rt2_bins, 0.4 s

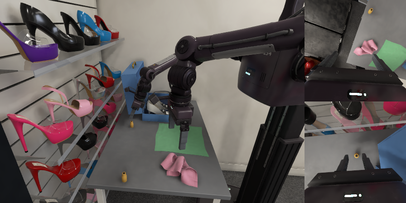R 648 -337 94, 36 -9 -93, -26 -97 0, 42. L 526 153 275, 0 0 -100, 0 -100 0, 110. Base. Camera 706 627 629, -17 -89 -42, -98 18 2

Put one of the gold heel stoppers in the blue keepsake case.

0 128 125 95 128 128 128 157 128 128 128 128 128 128 0 128 128 128
